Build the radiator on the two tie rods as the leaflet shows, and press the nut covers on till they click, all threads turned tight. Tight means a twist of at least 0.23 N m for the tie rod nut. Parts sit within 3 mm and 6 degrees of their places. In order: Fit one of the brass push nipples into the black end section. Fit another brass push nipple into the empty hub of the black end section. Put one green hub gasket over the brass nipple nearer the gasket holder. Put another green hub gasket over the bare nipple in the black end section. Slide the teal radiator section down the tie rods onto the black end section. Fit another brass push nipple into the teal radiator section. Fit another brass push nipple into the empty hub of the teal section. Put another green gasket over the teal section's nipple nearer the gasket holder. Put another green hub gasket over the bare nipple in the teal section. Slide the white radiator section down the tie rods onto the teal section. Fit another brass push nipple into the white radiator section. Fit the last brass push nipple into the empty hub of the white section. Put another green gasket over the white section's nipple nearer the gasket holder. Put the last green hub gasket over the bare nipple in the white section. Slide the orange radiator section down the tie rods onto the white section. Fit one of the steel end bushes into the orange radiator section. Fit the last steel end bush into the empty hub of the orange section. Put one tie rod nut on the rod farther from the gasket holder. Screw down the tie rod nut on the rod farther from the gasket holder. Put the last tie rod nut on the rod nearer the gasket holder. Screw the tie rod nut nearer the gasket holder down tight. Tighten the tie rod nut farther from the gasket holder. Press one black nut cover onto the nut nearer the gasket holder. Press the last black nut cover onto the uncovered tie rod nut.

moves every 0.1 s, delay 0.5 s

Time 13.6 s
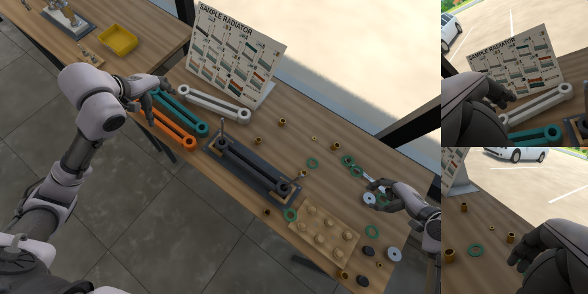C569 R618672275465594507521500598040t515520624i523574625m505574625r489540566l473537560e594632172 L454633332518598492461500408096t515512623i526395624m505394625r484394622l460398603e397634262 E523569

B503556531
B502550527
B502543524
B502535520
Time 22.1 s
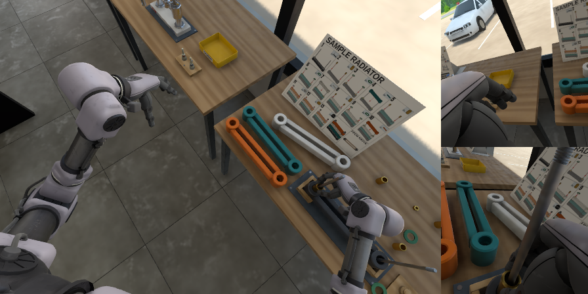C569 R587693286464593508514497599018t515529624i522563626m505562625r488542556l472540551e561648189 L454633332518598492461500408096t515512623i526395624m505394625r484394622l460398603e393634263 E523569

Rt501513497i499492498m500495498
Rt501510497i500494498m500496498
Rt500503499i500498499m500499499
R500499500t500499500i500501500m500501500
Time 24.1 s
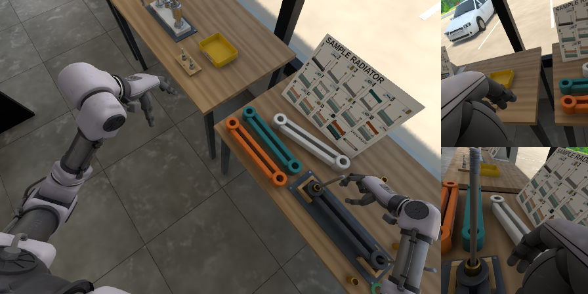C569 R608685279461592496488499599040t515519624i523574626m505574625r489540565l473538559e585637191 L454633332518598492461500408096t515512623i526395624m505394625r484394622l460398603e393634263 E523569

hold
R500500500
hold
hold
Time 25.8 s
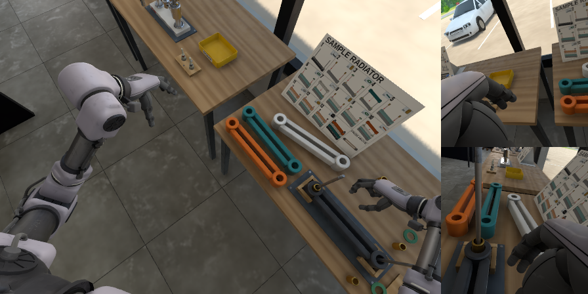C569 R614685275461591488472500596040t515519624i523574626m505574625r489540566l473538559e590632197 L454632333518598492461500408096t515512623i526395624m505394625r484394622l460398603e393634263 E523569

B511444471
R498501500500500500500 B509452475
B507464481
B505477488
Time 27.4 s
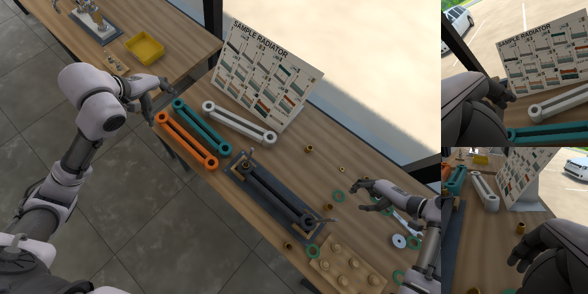C569 R614685275461591488471500596040t515519624i523574626m505574625r489540566l473538560e590632197 L454633332518598492461500408096t515512623i526395624m505394625r484394622l460398603e393634263 E523569

R485514486
R491507493
R497502498
hold
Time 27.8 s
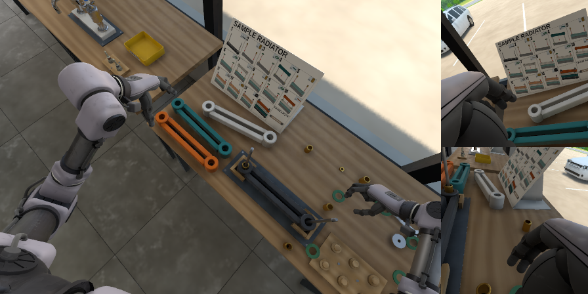C569 R609689270461591488471500596040t515519624i523574626m505574625r489540566l473538560e588635191 L454633332518598492461500408096t515512623i526395624m505394625r484394622l460398603e393634263 E523569

hold
hold
hold
hold
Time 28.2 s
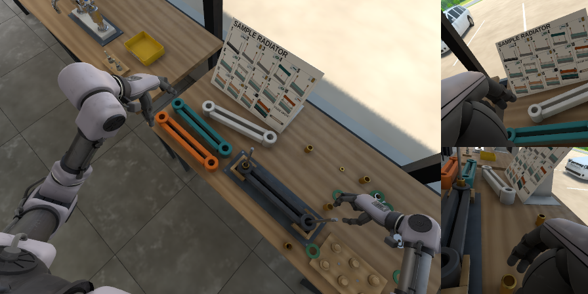C569 R603695264461591488471500596040t515519624i523574626m505574625r489540566l473538560e584637183 L454633332518598492461500408096t515512623i526395624m505394625r484394622l460398603e393634263 E523569

R499500500
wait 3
R497508509
R495516516
R493522519
R495523514
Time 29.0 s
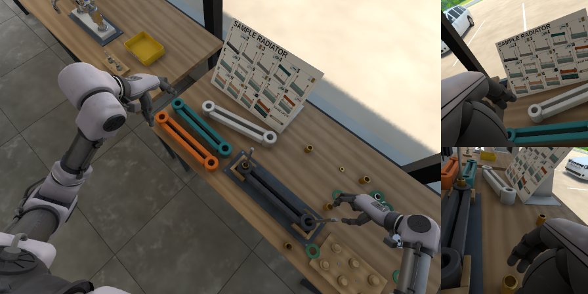C569 R603695264461591488471500596040t515519624i523574626m505574625r489540566l473538560e584638183 L454633332518598492461500408096t515512623i526395624m505394625r484394622l460398603e393634263 E523569

R497522507
R499519502
R500511500
hold
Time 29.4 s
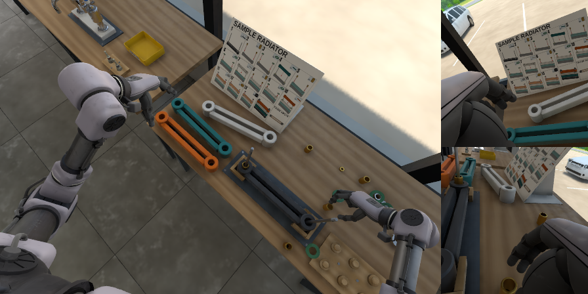C569 R601700269461591488471500596040t515519624i523574626m505574625r489540566l473538560e581640190 L454633333518598492461500408096t515512623i526395624m505394625r484394622l460398603e393634263 E523569

hold
R500500500t500502500i500497500m500499500
Rt500505500i499494500m500496500
Rt500505500m500496500
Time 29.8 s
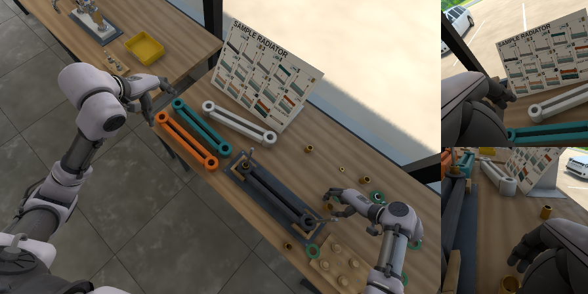C569 R600708271461591488471500596040t515519624i523574626m505574625r489540566l473538560e579640196 L454633332518598492461500408096t515512623i526395624m505394625r484394622l460398603e393634263 E523569

Rt500505500i499494500m500496500
Rt500504500i499494500m500496500
Rt500504500i499494500m500496500
Rt500504500i499494500m500496500
Rt500502500i499493499m500496500
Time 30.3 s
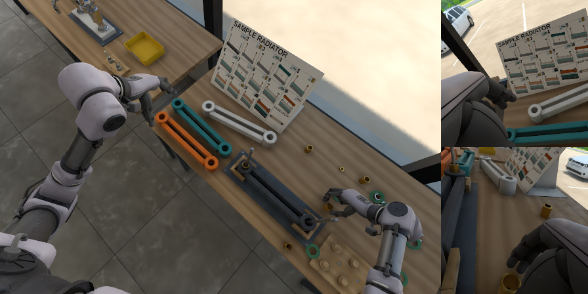C569 R600708271461591488471500596032t515523624i522569626m505571625r489540566l473538560e578640196 L454633332518598492461500408096t515512623i526395624m505394625r484394622l460398603e393634263 E523569

Rt500499500i500499499m500496500
Rm500496500
Rm500496501
Rt500504499i500499500m500500499
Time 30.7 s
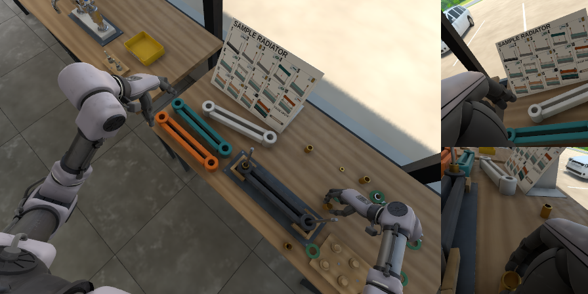C569 R600708271461591488471500596023t515527625i522563626m505566625r489540566l473538560e578640196 L454633332518598492461500408096t515512623i526395624m505394625r484394622l460398603e393634263 E523569

Rt501511498i500496499m500498498r500500499l500500499
Rt501516496i499494498m500496497r500500497l500500497
R500499500t501515496i499493498m500493498
R500493500i499492498r500500497l500500497
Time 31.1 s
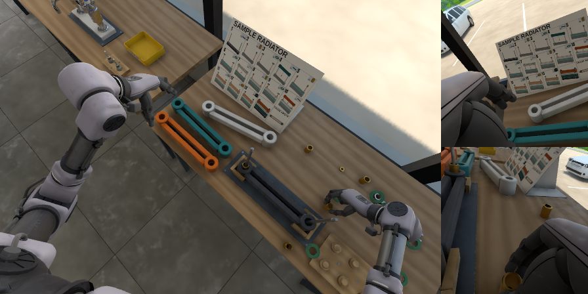C569 R600708271461591488471500596021t515526625i522562625m505562625r489540566l473538560e578640196 L454633332518598492461500408096t515512623i526395624m505394625r484394622l460398603e393634263 E523569

R500485500m500492497r500500497
R500474499r500500497l500500498
R498465498500499500500m500493497r500500497l500500498
R494458495500497500500
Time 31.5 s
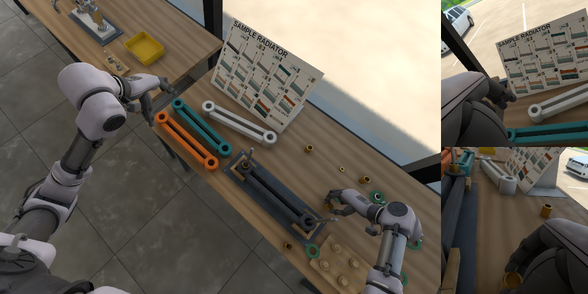C569 R600708271461591488471500596018t515529624i522561625m505562625r489540564l473538557e578640196 L454633332518598492461500408096t515512623i526395624m505394625r484394622l460398603e393634263 E523569

R491455493500496501500r500501497l500501498
R488452490500494501500
R487453489500493501500
R486451488500493500500r500501499l500501499
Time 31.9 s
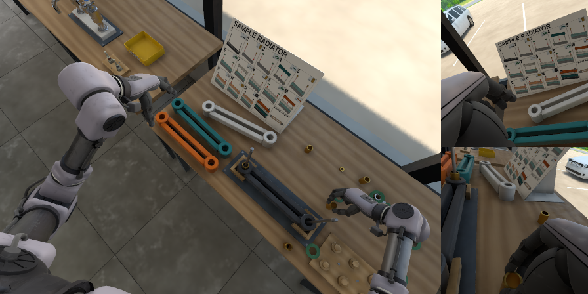C569 R600700271461592488471500596017t515529624i522560625m505562625r489540560l473538555e579640193 L454633332518598492461500408096t515512623i526395624m505394625r484394622l460398603e393634263 E523569

R486451488500494501500
R486451488499493501500
R487453489500493501500r500501499l500501499
R487452490500493501500
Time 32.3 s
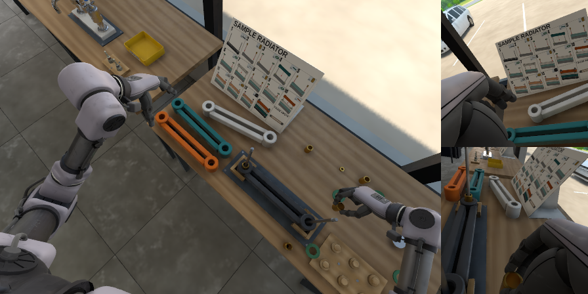C569 R596681268462592486465500594017t515529624i522560625m505562625r488541557l473538553e584638184 L454633332518598492461500408096t515512623i526395624m505394625r484394622l460398603e393634263 E523569

R487454489500494501500
R489460490500495501500
R491469492500496501500
R495482496
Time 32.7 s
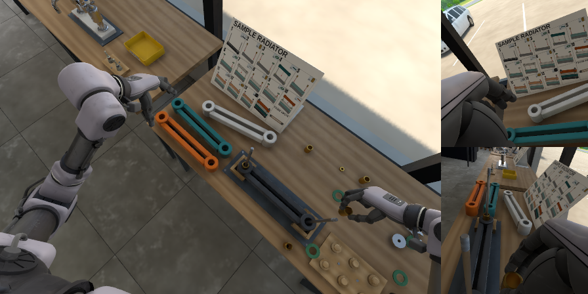C569 R590661262464592482456500590017t515529624i522560625m505562625r488542556l472539552e592631176 L454633332518598492461500408096t515512623i526395624m505394625r484394622l460398603e393634263 E523569

hold
hold
hold
R488500499501500500500
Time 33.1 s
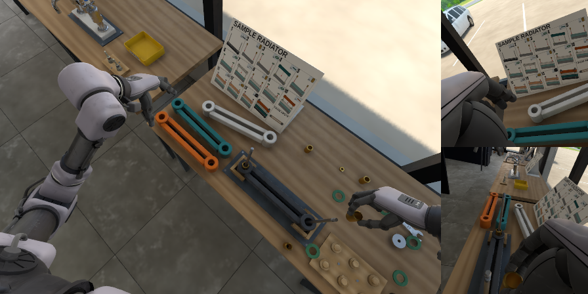C569 R585643258466592479449500586017t515529624i522560625m505562625r488543556l472540551e602620171 L454633332518598492461500408096t515512623i526395624m505394625r484394622l460398603e393634263 E523569

R477502498503500499500
R475508497503500499500
R483515498502500499500
R491525499
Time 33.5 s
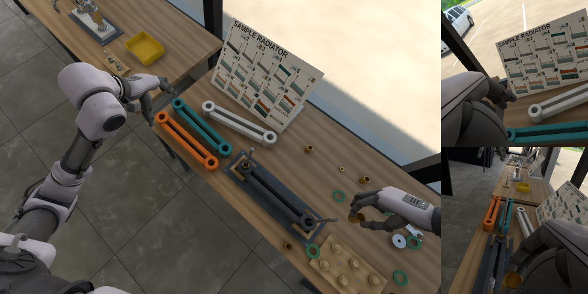C569 R584640257465591479448500585017t515529624i522560625m505562625r488543556l472540551e605616170 L454633332518598492461500408096t515512623i526395624m505394625r484394622l460398603e393634263 E523569

R497535500
R500545500
R501551500
R500552500
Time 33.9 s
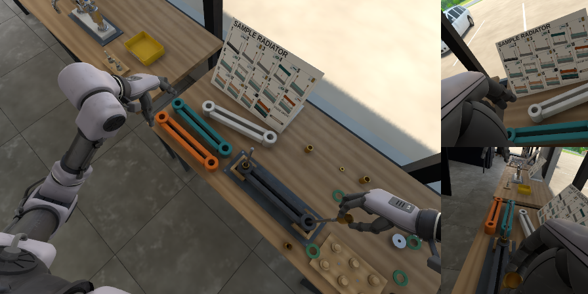C569 R577642256466592482448498585017t515529624i522560625m505562625r488543556l472540551e602618167 L454633332518598492461500408096t515512623i526395624m505394625r484394622l460398603e393634263 E523569

R500553500
R500553500
R500552499
R500543499
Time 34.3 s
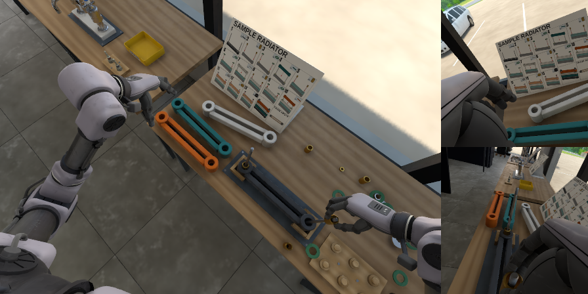C569 R575658256466592482448497585017t515529624i522560625m505562625r488543556l472540551e592629168 L454633332518598492461500408096t515512623i526395624m505394625r484394622l460398603e393634263 E523569

R500532500
R501521501
R501515501
R500512500
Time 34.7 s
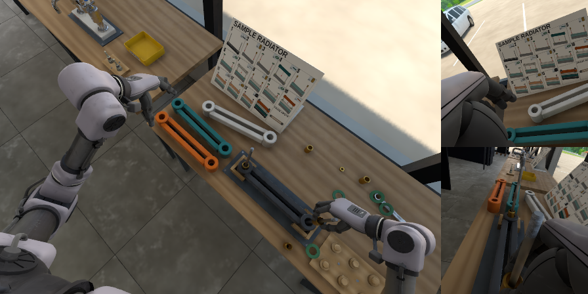C569 R575681256466592482448497585017t515529624i522560625m505562625r488543556l472540551e578640170 L454633332518598492461500408096t515512623i526395624m505394625r484394622l460398603e393634263 E523569

R500510500
R500506500
hold
R500500500
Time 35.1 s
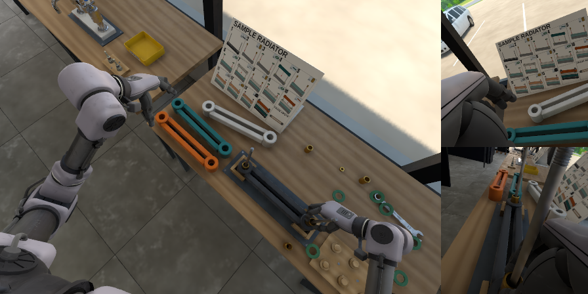C569 R575694256466593482448497585017t515529624i522560625m505562625r488543556l472540551e570644174 L454633332518598492461500408096t515512623i526395624m505394625r484394622l460398603e393634263 E523569

hold
Rt501510498i500494498m500494498
Rt500503499i500498499m500498499
R500499500t500499500i500501500m500501500
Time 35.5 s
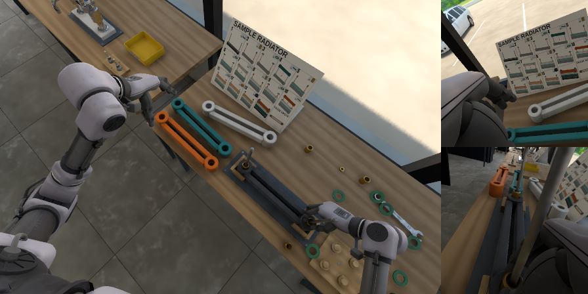C569 R575697256467593482448498585017t515529624i522560625m505562625r488543556l472540551e569645175 L454633332518598492461500408096t515512623i526395624m505394625r484394622l460398603e393634263 E523569

R500498500
R500497500i500501500m500501500
R501494501t500499500i500501500m500501500
R503490502t500497500i500503500m500503500
R510482506t500493500i501508500m500507500r500499503l500499502
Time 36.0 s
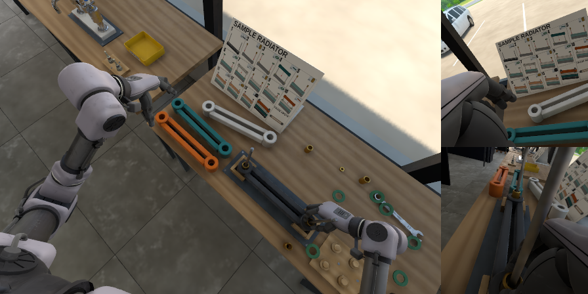C569 R575697256467593482448498585019t515528624i522560625m505562625r488543556l472540551e569645175 L454633332518598492461500408096t515512623i526395624m505394625r484394622l460398603e393634263 E523569

R517475510t500495500i501509500r500498506l500499504
R523475514t500498500r500497506l500499504
R522481514r500499506l500499505
R514490509r500500504l500499504
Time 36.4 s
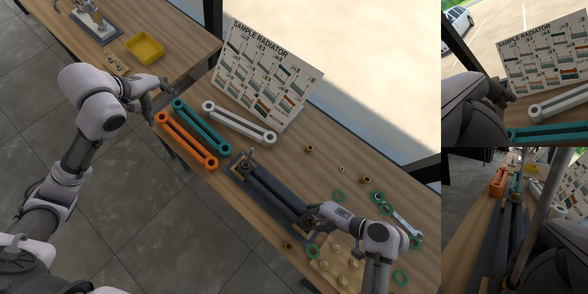C569 R575695256467593482448498585022t515526624i522562625m505564625r488543556l472540551e569645174 L454633332518598492461500408096t515512623i526395624m505394625r484394622l460398603e393634263 E523569

R505496503r500500503l500499503
Rl500499502
Rr500500501
hold
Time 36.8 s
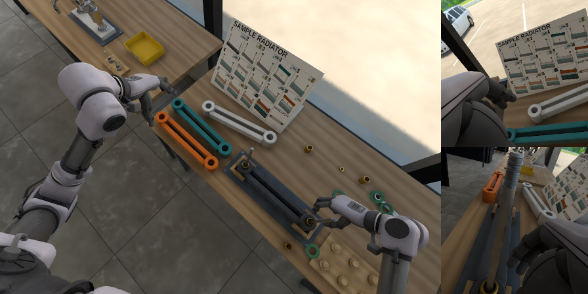C569 R582686261467593482448498585035t514521624i523571625m505571625r489540562l473539555e576642177 L454633332518598492461500408096t515512623i526395624m505394625r484394622l460398603e393634263 E523569

Rt500497501i500505502m500496498
Rt500487502i501516503m500483486
Rt500475500i502525500m500476470
Rt501472498i503525497m500479457
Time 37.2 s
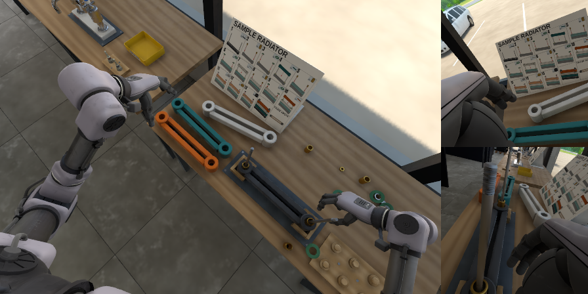C569 R585684262467593482448498585035t515522624i523572625m505571625r489540566l473537559e579641180 L454633332518598492461500408096t515512623i526395624m505394625r484394622l460398603e393634263 E523569

Rt501480497m500490469
hold
Rt500497499m500500495
Ri500501500m500501496
R501501501t500501500i500495501
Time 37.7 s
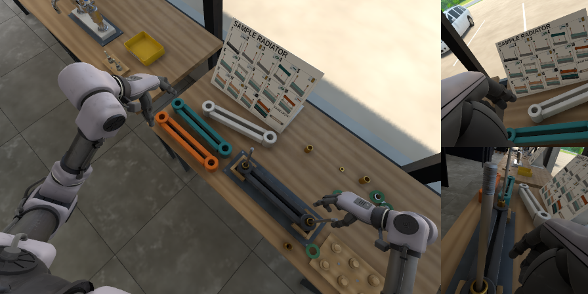C569 R585684262467593482448498585053t514503626i525593627m505548601r489540566l473537559e579641180 L454633332518598492461500408096t515512623i526395624m505394625r484394622l460398603e393634263 E523569

R507505503500504499500t500505501i499491501
R514510506500510498500t500508501i499490500
R521514508499514497500t500510501i499491500
R524516509499516497500t499510500i499491495
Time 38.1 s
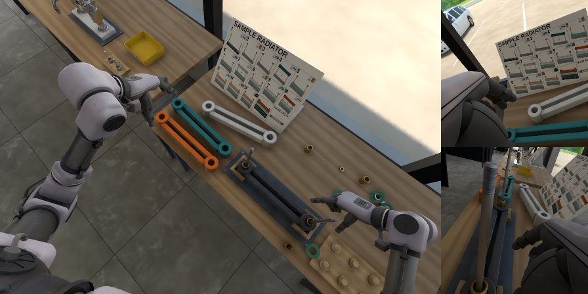C569 R585684262467593482448498585071t515488623i526605625m505543576r489540566l473537559e579641180 L454633332518598492461500408096t515512623i526395624m505394625r484394622l460398603e393634263 E523569

R525517510499517497500t500510496i500490491
R525518510499518496500t500510491i499490487
R525518510499518496500t501510487i500496493
R525518510499517496500t500504493i500497494
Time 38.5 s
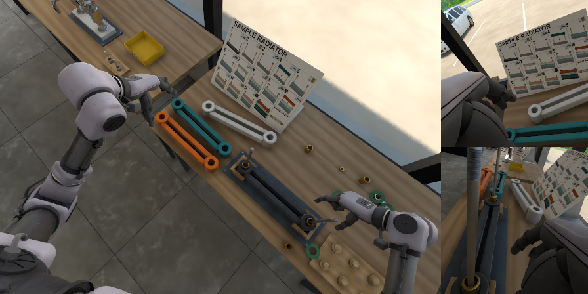C569 R589687264467593485456499590059t515495624i525594626m505544575r489540566l473537559e579641180 L454633332518598492461500408096t515512623i526395624m505394625r484394622l460398603e393634263 E523569

R525518510500517495500t500504493
R525518511500517495500t500501500i500498499m500500499
R520515509499515496500t500505500i500495499m500500497r500500498l500501498
R517512507499512497500t499500500i500499500m500499500r500500501l500501500
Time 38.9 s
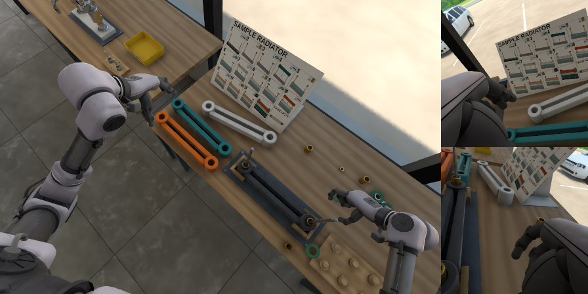C569 R600695269468594492482502598036t516511616i524579613m505544575r489540566l473537559e579641182 L454633332518598492461500408096t515512623i526395624m505394625r484394622l460398603e393634263 E523569

R510507504500507498500t500503498i500498499m500499500r500500499
Rt500499497i500502500m500500501r500500501l500500501
hold
Ri500502500
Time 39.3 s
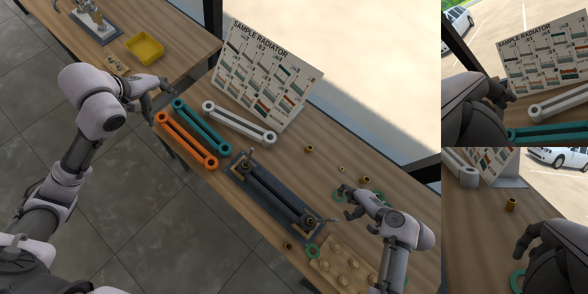C569 R609701273471596497502503600031t516514611i524577611m505544574r489540566l473537559e578641185 L454633332518598492461500408096t515512623i526395624m505394625r484394622l460398603e393634263 E523569

R501501502
R505510511
R508519519
R507523519
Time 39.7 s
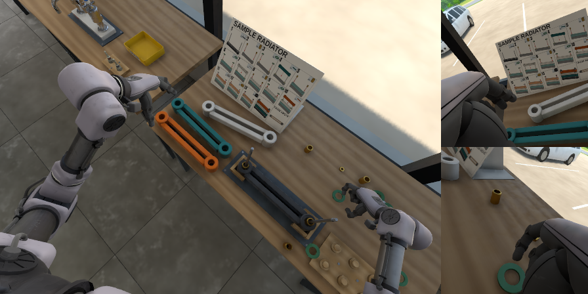C569 R613704274473596499511504599029t515516609i524576610m505543574r489540566l473538559e577642187 L454633332518598492461500408096t515512623i526395624m505394625r484394622l460398603e393634263 E523569

R504524512
R502519504
R500513501
R500509500
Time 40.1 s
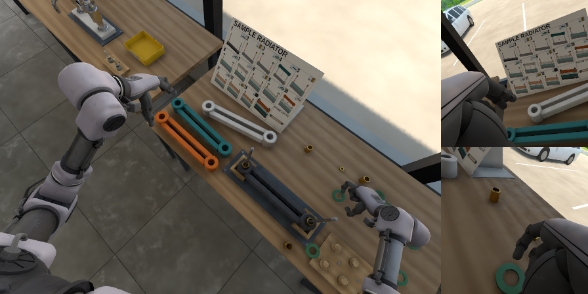C569 R614707277473596499511504599030t515515609i524577610m505544574r489540566l473538559e576642190 L454633332518598492461500408096t515512623i526395624m505394625r484394622l460398603e393634263 E523569

R500508500
hold
hold
hold
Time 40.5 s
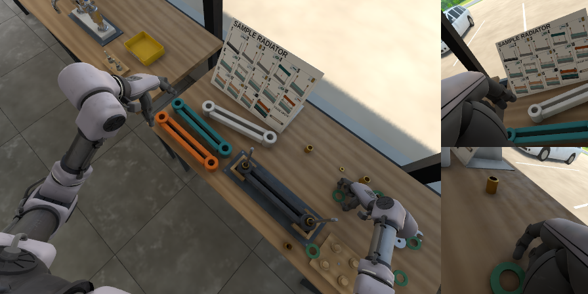C569 R616715281473596499511504599030t515515609i524577610m505544574r489540566l473538559e576640202 L454633332518598492461500408096t515512623i526395624m505394625r484394622l460398603e393634263 E523569

R500501499i500502501
R500500499t499502500i500499501
Rt500505500i500496500
Rt500505500i500495500
Rt500502500i500499500
Rt500504499i500497499r500500499
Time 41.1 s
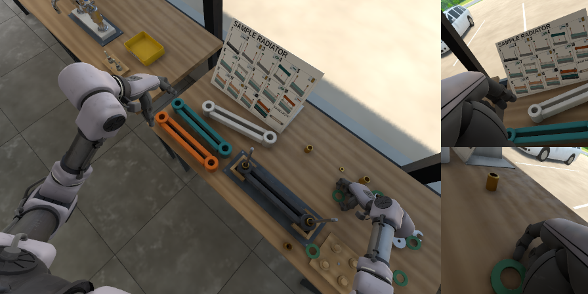C569 R616717282473596500511503599030t516515608i524576609m505544574r489540566l473538559e576640203 L454633332518598492461500408096t515512623i526395624m505394625r484394622l460398603e393634263 E523569

Rt501506499i500496499m500500497r500500497l500500498
R500499499t500505499
R500493499t500506499m500500497r500500497l500500497
R499484500i499495499m500500497r500500497
R498471499500499500500t501506499i500494498m500500497r500500497l500500498
R496461496499497501500t501506499i500494498m500500497r500501497l500500498
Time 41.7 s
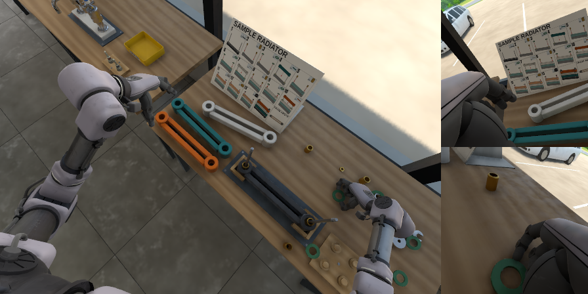C569 R616717282473596499511504599027t515517609i523575609m505544574r489540565l473538559e576640203 L454633332518598492461500408096t515512623i526395624m505394625r484394622l460398603e393634263 E523569

R490455490499494502500t501507499i500493498m500500497l500500498
R483454485499491503500m500500497r500501498l500501498
R478453481499488504500t501507498m500500497r500501498l500501498
R476453480499487505500
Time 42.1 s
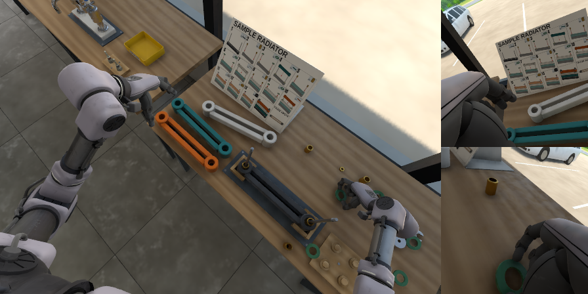C569 R615713281473596499511504599024t515520608i523574610m505544569r489540561l473538556e576641201 L454633332518598492461500408096t515512623i526395624m505394625r484394622l460398603e393634263 E523569

R477453480499487505500m500501498r500501498l500501498
R476453479499487505500
R476453479499487505500
R476455480498487505500
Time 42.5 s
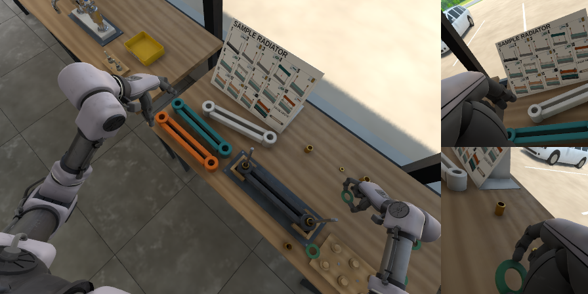C569 R610694277472596496501505600024t515520609i523574610m505544565r488541558l473539553e578641191 L454633332518598492461500408096t515512623i526395624m505394625r484394622l460398603e393634263 E523569

R476453480498487504500
R477455480499487504500
R480461482499489505500
R484467486499491504500
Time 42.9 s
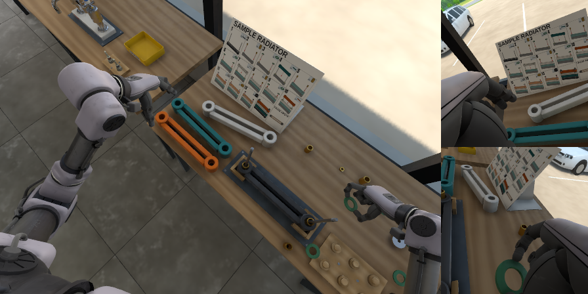C569 R599672267468594488481506598025t515520609i523574610m505545563r488542556l472540551e588634176 L454633332518598492461500408096t515512623i526395624m505394625r484394622l460398603e393634263 E523569

R491481493499495503500
hold
hold
R500500500
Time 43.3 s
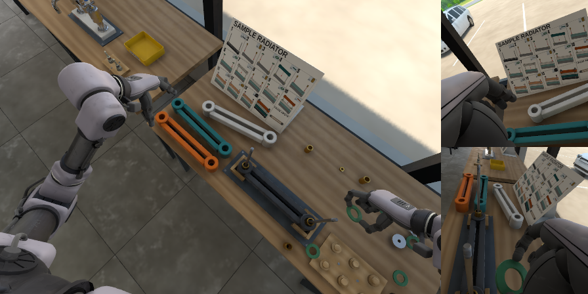C569 R591656259467593481465506594025t515520609i523574610m505545563r488542556l472540551e596626170 L454633332518598492461500408096t515512623i526395624m505394625r484394622l460398603e393634263 E523569

R498500500
R488499499
R476500498
R470502498
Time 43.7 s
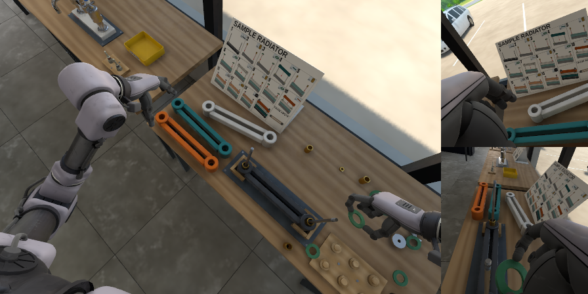C569 R587649256465591478460506591025t515520609i523574610m505545563r488542556l472540551e601619167 L454633332518598492461500408096t515512623i526395624m505394625r484394622l460398603e393634263 E523569

R473507499
R483516499
R493525499
R499538499
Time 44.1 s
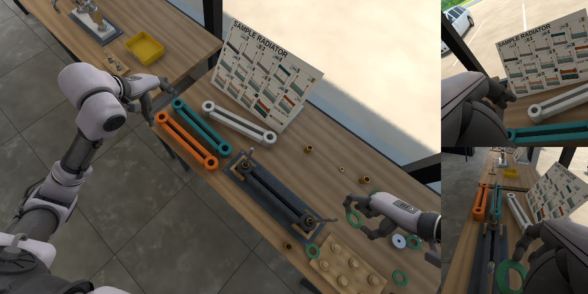C569 R584649256465591478460506591025t515520609i523574610m505545563r488542556l472540551e601620167 L454633332518598492461500408096t515512623i526395624m505394625r484394622l460398603e393634263 E523569

R500548500
R499554500
R499555500
R499555499
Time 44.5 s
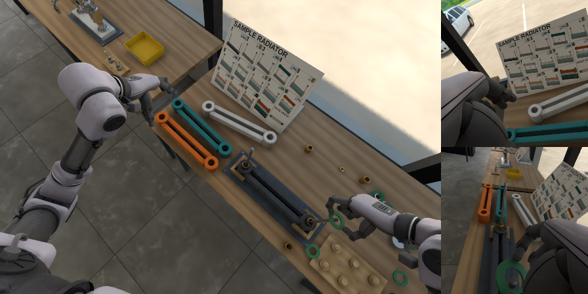C569 R575655255465591478460506591025t515520609i523574610m505545563r488542556l472540551e591630167 L454633332518598492461500408096t515512623i526395624m505394625r484394622l460398603e393634263 E523569

R499552499
R500541500
R501527500
R501515501
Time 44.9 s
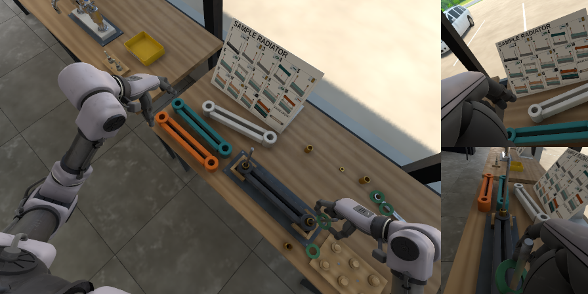C569 R575674255465591478460506591025t515520609i523574610m505545563r488542556l472540551e580638168 L454633332518598492461500408096t515512623i526395624m505394625r484394622l460398603e393634263 E523569

R501508501
R502504501
R502503501
R501505500
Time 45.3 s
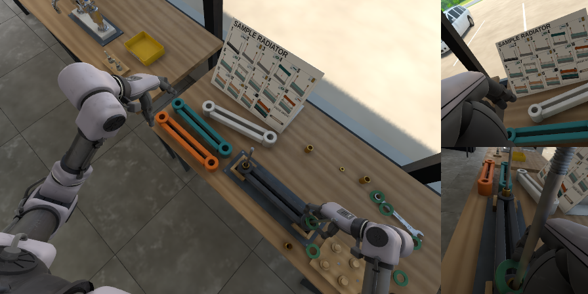C569 R575693255464591478459506591025t515520609i523574610m505545563r488542556l472540551e569644172 L454633332518598492461500408096t515512623i526395624m505394625r484394622l460398603e393634263 E523569

R500507500
R500510500
R500511500
R500507500
